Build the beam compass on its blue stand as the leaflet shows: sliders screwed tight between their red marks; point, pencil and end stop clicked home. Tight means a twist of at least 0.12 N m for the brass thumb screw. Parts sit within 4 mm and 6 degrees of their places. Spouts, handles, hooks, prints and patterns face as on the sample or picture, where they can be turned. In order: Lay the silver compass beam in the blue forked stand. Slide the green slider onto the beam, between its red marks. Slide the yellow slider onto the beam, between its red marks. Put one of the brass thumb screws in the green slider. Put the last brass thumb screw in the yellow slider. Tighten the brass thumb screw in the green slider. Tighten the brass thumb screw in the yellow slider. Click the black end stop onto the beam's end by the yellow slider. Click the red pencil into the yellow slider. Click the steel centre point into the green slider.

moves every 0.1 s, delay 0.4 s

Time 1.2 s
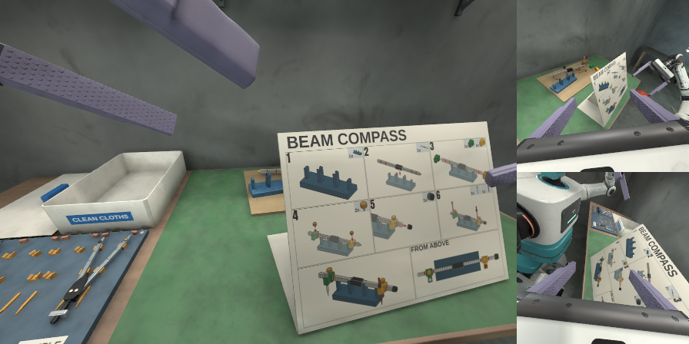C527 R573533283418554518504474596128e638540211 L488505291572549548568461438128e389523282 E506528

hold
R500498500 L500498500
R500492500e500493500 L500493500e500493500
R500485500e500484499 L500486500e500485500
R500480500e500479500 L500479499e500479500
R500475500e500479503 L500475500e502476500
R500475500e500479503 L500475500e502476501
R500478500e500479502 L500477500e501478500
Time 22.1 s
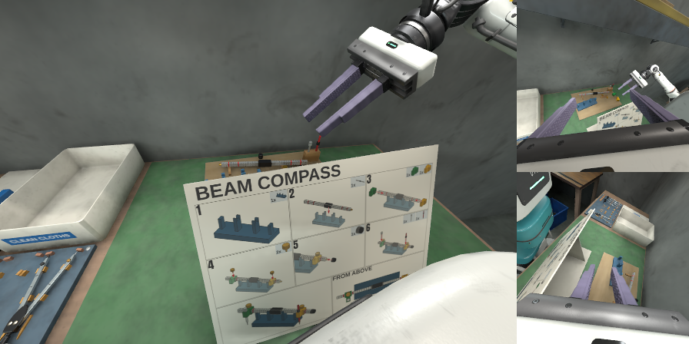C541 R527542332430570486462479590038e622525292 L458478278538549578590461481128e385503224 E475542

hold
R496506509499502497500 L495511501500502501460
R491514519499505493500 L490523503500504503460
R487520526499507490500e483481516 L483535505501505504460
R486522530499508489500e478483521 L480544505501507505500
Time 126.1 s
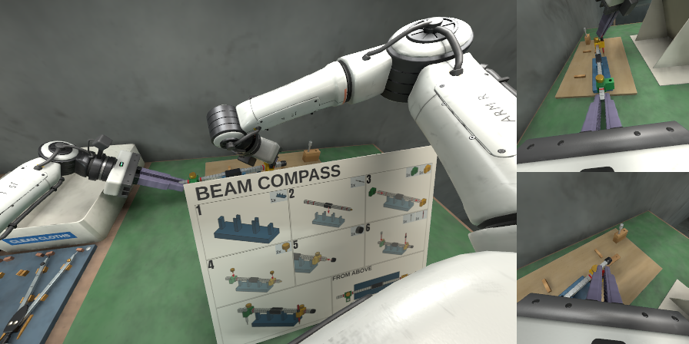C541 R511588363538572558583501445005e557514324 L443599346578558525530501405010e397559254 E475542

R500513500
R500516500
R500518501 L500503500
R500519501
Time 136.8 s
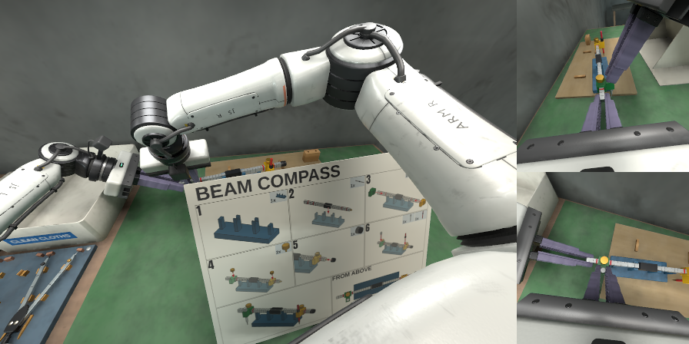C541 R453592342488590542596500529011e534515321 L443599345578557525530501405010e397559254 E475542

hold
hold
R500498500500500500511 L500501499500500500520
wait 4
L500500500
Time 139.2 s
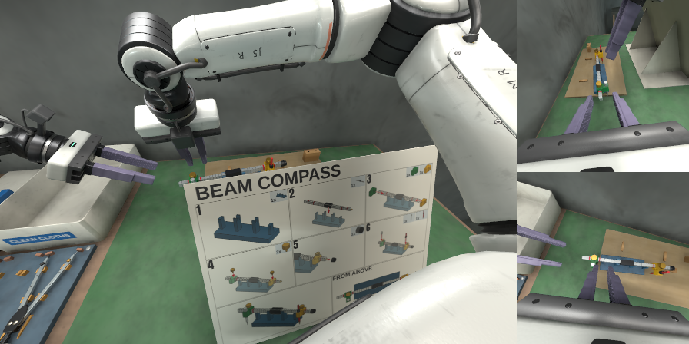C541 R463568339487590542596500529022e546502318 L430578338578557525531500405050e389550247 E475542

hold
R500500500
hold
hold
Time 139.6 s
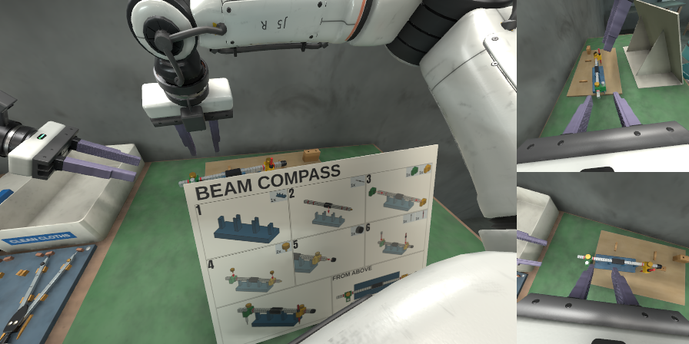C541 R468562340488590541596500529042e552500318 L425573334578557525531500405050e386548244 E475542

hold
hold
hold
hold
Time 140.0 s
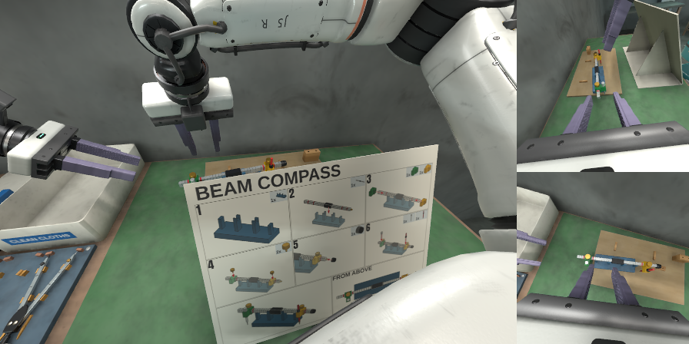C541 R469562340488590541596500529042e552500318 L425572334578557525530500405050e386548244 E475542

hold
hold
hold
hold
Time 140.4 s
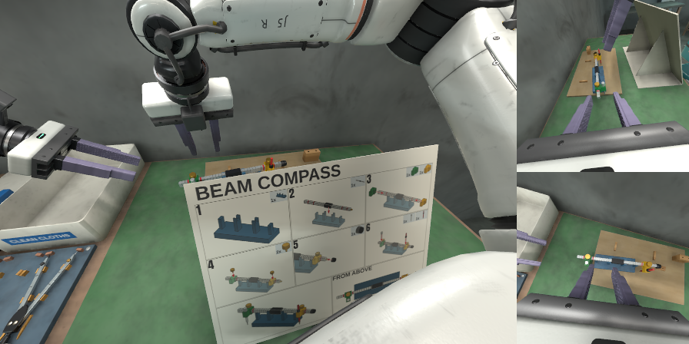C541 R469562340488590541596500529042e552500318 L425572334578557525530500405050e386548244 E475542

hold
hold
hold
hold
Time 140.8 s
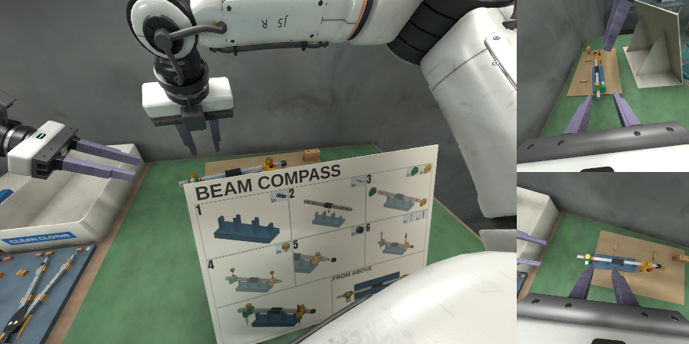C541 R469562340488590541596500529042e552500318 L425572334578557525530500405050e386548244 E475542

done
